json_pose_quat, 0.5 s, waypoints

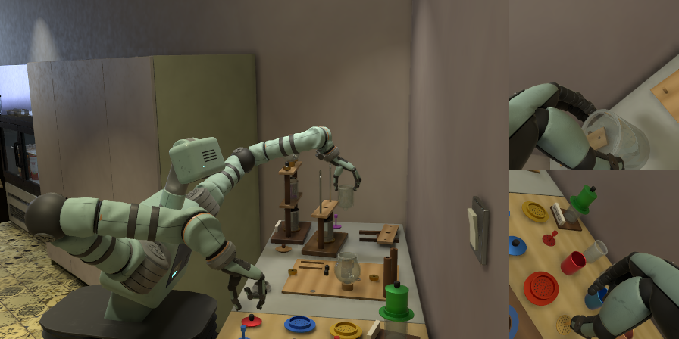R 419 -342 199, -1 2 -100, 97 26 0, 19, tips 13 18 104, 13 61 105, 5 37 62. L 593 496 256, -1 -1 -100, -99 -12 1, 49, tips 13 -7 105, 18 -69 105, 4 -69 105. Base. Camera 650 -1363 697, -20 96 -20, 98 20 -3
{"right": {"position": [0.419, -0.342, 0.199], "rotation": [0.007, -0.610, -0.792, -0.005], "gripper": 0.019, "thumb": [0.013, 0.018, 0.104], "index": [0.013, 0.061, 0.105], "middle": [0.005, 0.037, 0.062]}, "left": {"position": [0.593, 0.496, 0.256], "rotation": [0.007, 0.750, -0.662, 0.001], "gripper": 0.049, "thumb": [0.013, -0.007, 0.105], "index": [0.018, -0.069, 0.105], "middle": [0.004, -0.069, 0.105]}, "base": [0.000, 0.000, 0.000]}

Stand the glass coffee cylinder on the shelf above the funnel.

{"left": {"position": [0.536, 0.583, 0.284], "rotation": [0.006, 0.781, -0.625, 0.000], "gripper": 0.035, "thumb": [0.015, -0.023, 0.103], "index": [0.017, -0.058, 0.105], "middle": [0.004, -0.063, 0.104]}}
